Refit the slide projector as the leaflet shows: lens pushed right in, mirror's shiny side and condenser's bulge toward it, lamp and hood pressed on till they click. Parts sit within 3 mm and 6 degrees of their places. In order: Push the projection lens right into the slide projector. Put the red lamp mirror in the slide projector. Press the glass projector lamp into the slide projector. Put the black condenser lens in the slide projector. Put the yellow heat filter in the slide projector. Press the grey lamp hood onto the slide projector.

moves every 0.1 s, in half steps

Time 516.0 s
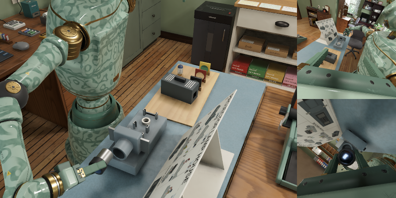C538 R465660380569529567442577527048e401614405 L522594556468530410406498533110e494584661

R532520499501500498500
R528514504
R523510508
R516504513
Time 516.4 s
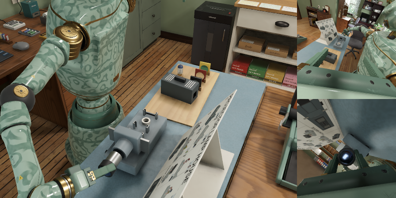C538 R470663381569528567442577527048e406616404 L522594556467530410406498533110e494584661

R510500515
R506498515
R504498514
R504496514
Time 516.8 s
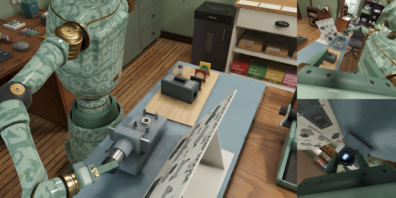C538 R472663384569528567442577528048e403615404 L522594556467530410406498533110e494584661

R505498512
R502498508
hold
hold
R500498500
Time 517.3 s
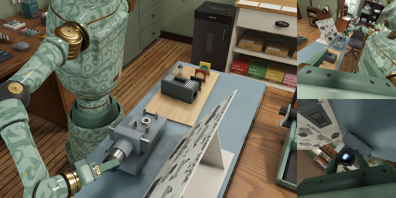C538 R472663385569528567442577527048e402614404 L522594556467530410406498533110e494584661

R501498503
R505498512
R510498524
R513498530
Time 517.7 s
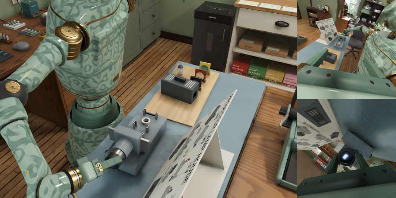C538 R474663388569528567442577527048e401614405 L522594556467530410406498533110e494584661

R515498531
R512498527
R509496521
R508496515
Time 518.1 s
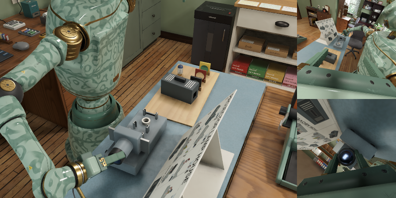C538 R476663392569528566442577528048e398612406 L522594556467530410406498534110e494584661

hold
R506496515
hold
R506496515500498500518
R504498509
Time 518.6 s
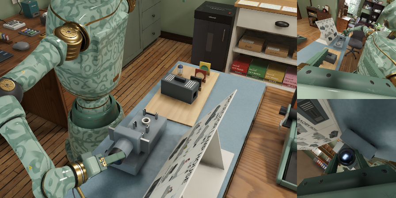C538 R476663393570528566442577528050e397612406 L522594556467530410406498533110e494584661

R499496502
R486500492502498501500
R474496481
R466484470
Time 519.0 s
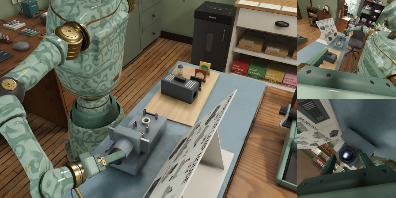C538 R474662391569528567442577527066e398612406 L522594556468530410406498533110e494584661

R466472470
R477446480497498501500
R491420495492494502500
R512414525485490508500e464484512
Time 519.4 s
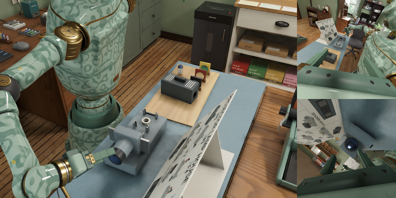C538 R469651386567531567441577524066e395610407 L522594556467530410406498533110e494584661

R530424553476488510500e462490516
R543444571472484510500
R551464582472482510500
R554478589470482509500
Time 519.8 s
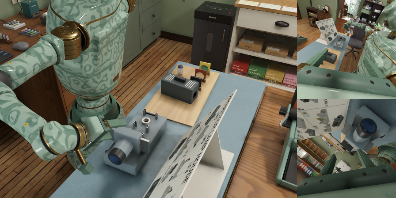C538 R477639401556549566433574501066e389608409 L522594556467530410406498533110e494584661

R557486592468482508500
R557494592468482508500
R557500592469482506500
R558504591469484503500
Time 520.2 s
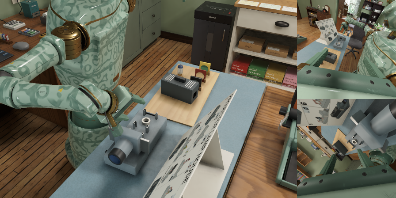C538 R489637421544568559431567475066e395608407 L522594556467530410406498533110e494584661

R558504591469484503500
R557506592469482503500
R560506592470482502500
R560506592468482501500e608500486
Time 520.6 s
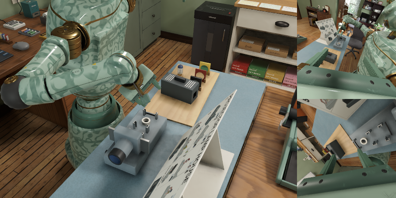C538 R501639440536582545434557450066e412610402 L522594556467530410406498533110e494584661

R558506591468482501500e613490493
R558506591467482498500e621486504
R558506591468482496500
R560506590468484496500
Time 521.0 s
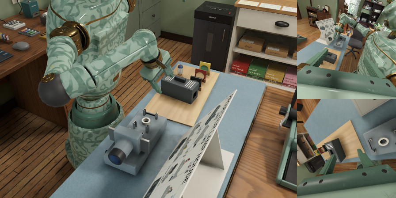C538 R512640457532590530442544432066e439607403 L522594556467530410406498533110e494584661

R560506590468484496500
R559504589469482494500
R559504589468482492500
R560506590468482492500
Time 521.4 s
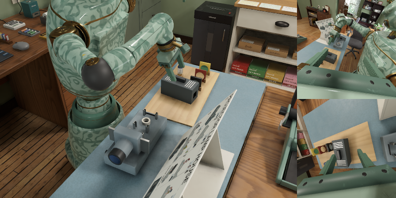C538 R527642479533594510455525414066e467600416 L522594556467530410406498533110e494584661

R560508590469482490500
R560512590469482490500
R560514587472484489500
R555516582478488490500
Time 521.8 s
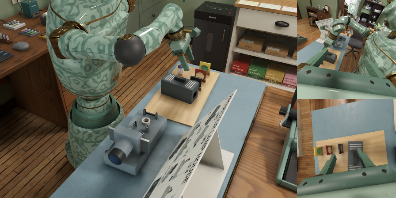C538 R540644498540591492468506406066e486594438 L522594556467530410406498533110e494584661

R548522571486492492500
R534526550491494495500
R520526529
R508518514
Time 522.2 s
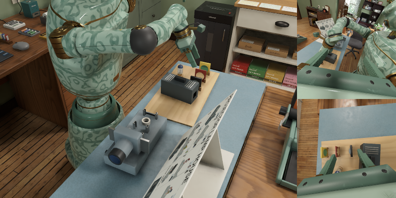C538 R548649510543589487472500404066e494595452 L522594556467530410406498533110e494584661

hold
hold
hold
B500502498
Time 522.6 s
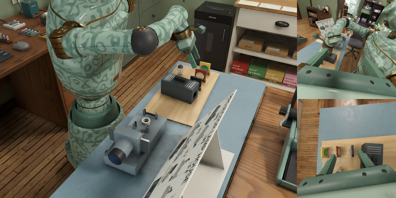C538 R549650511543589487472500404066e494595452 L522594556467530410406498533110e494584661

B498510494
B496520487
B494529481
B493536477
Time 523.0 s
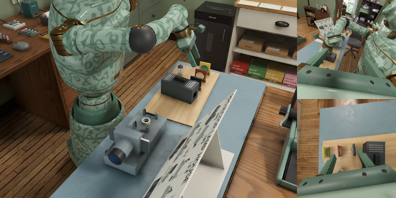C538 R548650513543589486469500405066e492595458 L523594559465530411407498536110e499584666

B493541474
B493542473
B492539474
B493534478
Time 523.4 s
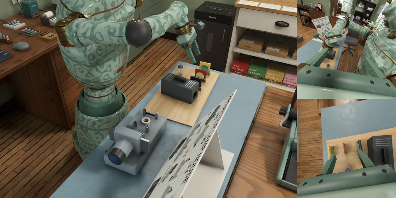C538 R549651522542589482461500408066e488595469 L528594570457530415410498544110e512584677

B495526483
B497516490
hold
hold
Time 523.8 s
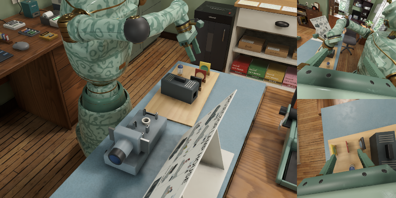C538 R550651525541589481458500409066e487595475 L530594574455530416412498547110e518584681

hold
hold
R507514495
R513530489
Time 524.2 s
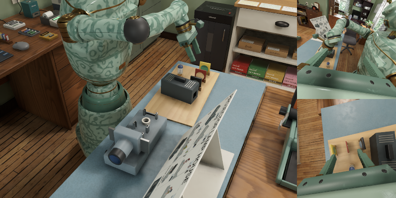C538 R550652524541589481458500409066e487596475 L530594574455530416412498547110e518584682

R512536491
R507532495
R503518499500500500500
hold
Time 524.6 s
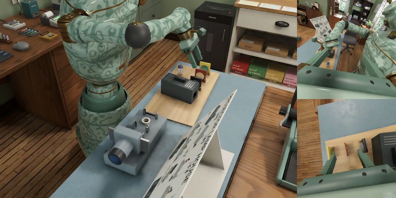C538 R552658523541589481458500409066e488601475 L530594574455530416412498547110e517584681

hold
hold
R504514497500500500460
R509530496500500500460
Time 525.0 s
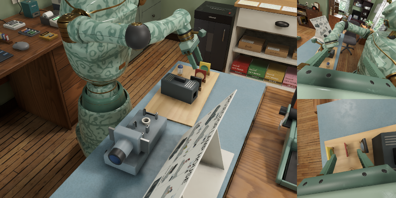C538 R553660522541589481458500409048e488601475 L530594574455530416412498547110e517584681

R509536496502500501460
R508532498502500501484
R506528497
R505524498
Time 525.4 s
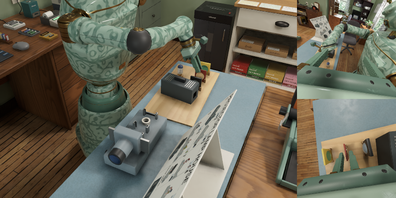C538 R555667522540590482458500409017e489606475 L530594574455530416412498547110e517584681

R503514499
hold
R498500499
hold
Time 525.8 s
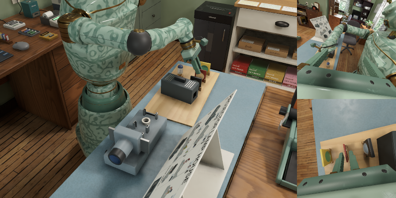C538 R555669522540590482458501409017e489608475 L530594574455530416412498547110e517584681

hold
hold
R500498500500500500483
hold
hold
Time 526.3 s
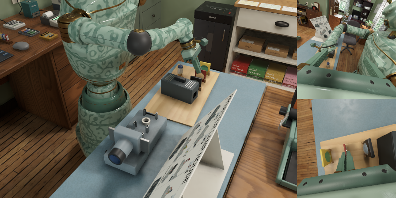C538 R555669522540590482458501409003e489608475 L530594574455530416412498547110e517584681

hold
R497492501
R498478499
R500468500
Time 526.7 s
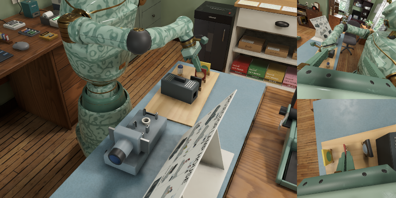C538 R555667521540590482458501409003e489606475 L530594574455530416412498547110e517584681

R500464500
R496454498
R490440493
R480430478
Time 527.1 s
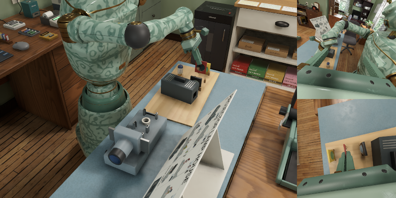C538 R554655520540590482458501409003e488600474 L530594574455530416412498547110e517584681

R468426458
R455434441
R445448429
R438464421
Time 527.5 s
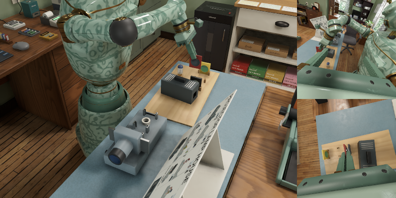C538 R544642507541590482458501409003e478592463 L530594574455530416412498547110e518584681

R436476417
R434484416
R432492415
R433496414
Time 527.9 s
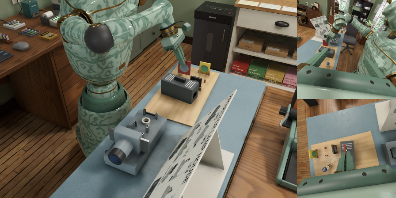C538 R532639491541590482458501409003e460591448 L530594574455530416412498547110e517584681

R433500414497502501500
R432504415
R430504414
R431506413
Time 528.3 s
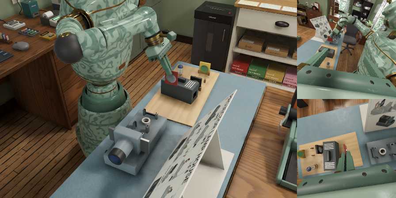C538 R518639473541589481458500409003e439594438 L530594574455530416412498547110e517584681

R433506414
R434508416499500502500
R437510420
R447514435
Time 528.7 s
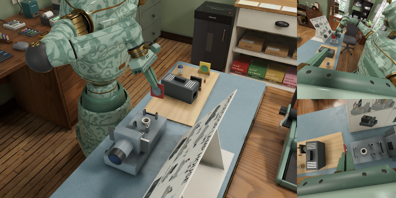C538 R502642453540590482458501409003e416600435 L530594574455530416412498547110e517584681

R462520452
R477524471
R491526488
R496520498
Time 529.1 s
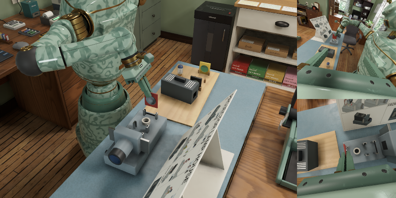C538 R498647448540590482458500409003e408603436 L530594574455530416412498547110e517584681

R499510502
hold
hold
hold
R496504498
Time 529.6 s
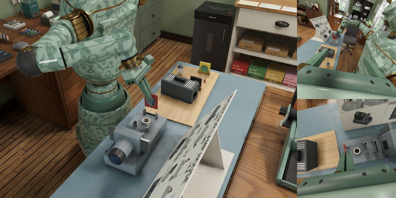C538 R498648448540590482458500409003e408604435 L530594574455530416412498547110e517584681

R495508497
R495510497
R495512497
R496512498497498501500
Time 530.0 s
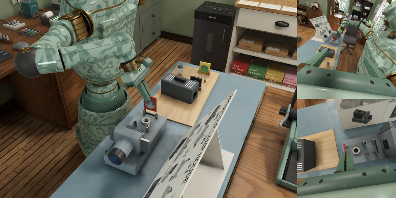C538 R497651447540590482458500409003e407605436 L530594574455530416412498547110e517584681

R498512499
R500514500500500500500
R499516502
R498522499
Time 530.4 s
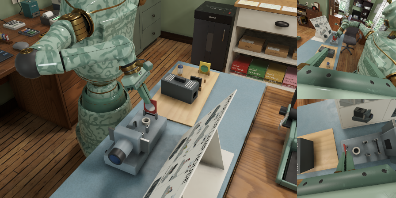C538 R498654447540590481458500409003e407606436 L530594574455530416412498547110e517584681

R497524501
R497524501
R497522501
R497514501
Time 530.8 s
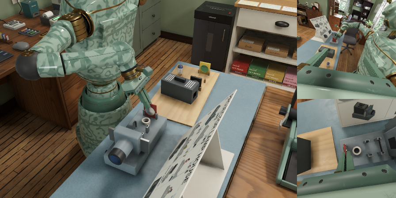C538 R498658447541589481459500409003e406607436 L530594574455530416412498547110e517584681

hold
hold
R498502499502500501540
R498498499502500501540
R500482500500500500534e500488500
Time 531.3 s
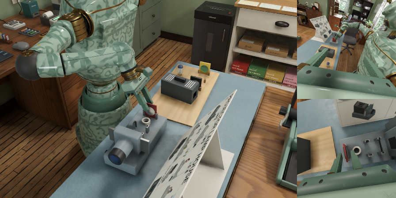C538 R497659447540590482459500409041e406607436 L530594574455530416412498547110e518584681

R502464505
R510456524500498500500
R520460547500492500500
R535470578499478502500
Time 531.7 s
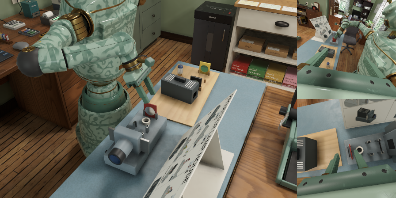C538 R499651452541590483461500408045e410604435 L530594574455530416412498547110e517584681

R547482605501462503500
R553492620502452501500e586476501
R553498624502448501500e592478507
R552502626502448501500
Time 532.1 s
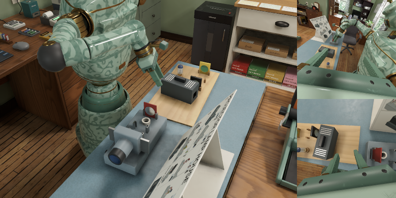C538 R510648476543590496492499400045e428599436 L530594574455530416412498547110e517583681

R554506627502448501500
R554508627500446500500
R552508626501446498500
R550512625503448499500
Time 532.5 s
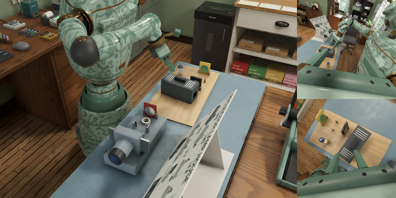C538 R520650500540591510527499404045e452598442 L530594574455530416412498547110e517583681

R548518622502450501500
R543522605500460500500e587508554
R535526587501472498500e569510549
R525528559503486499500
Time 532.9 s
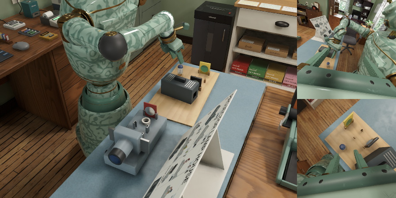C538 R530655526533591523558500418045e471600454 L530594574455530416412498547110e517584681

R514528533
R507516513
R503506504
hold
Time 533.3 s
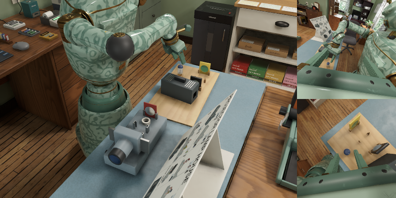C538 R532659531533591525559500419045e475603457 L530594574455530416412498547110e517584681

hold
R501518503498498499493
R503540504
R504546505
